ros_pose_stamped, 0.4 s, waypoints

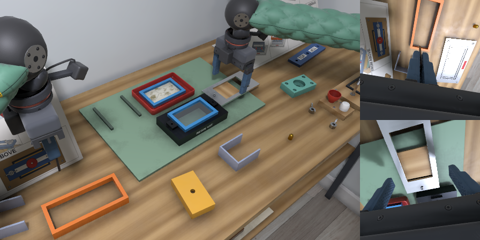R 798 -384 69, -1 1 -100, -100 -1 1, 101. L 727 161 199, -1 -5 -100, -99 12 1, 4. Base. Camera 302 246 667, 53 -48 -70, -63 -78 6
right_pose: {position: {x: 0.7982, y: -0.3841, z: 0.0694}, orientation: {x: 0.712, y: -0.702, z: -0.007, w: 0.002}}
right_gripper: {position: 0.1011}
left_pose: {position: {x: 0.7269, y: 0.1607, z: 0.1987}, orientation: {x: 0.662, y: -0.749, z: 0.013, w: 0.020}}
left_gripper: {position: 0.0036}
base: {forward: 0.0000, left: 0.0000, turn_left: 0.000}

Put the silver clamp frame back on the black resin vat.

right_pose: {position: {x: 0.8051, y: -0.4234, z: 0.0669}, orientation: {x: 0.712, y: -0.702, z: -0.005, w: 0.002}}
left_pose: {position: {x: 0.7270, y: 0.1608, z: 0.1988}, orientation: {x: 0.662, y: -0.749, z: 0.013, w: 0.020}}
left_gripper: {position: 0.0000}
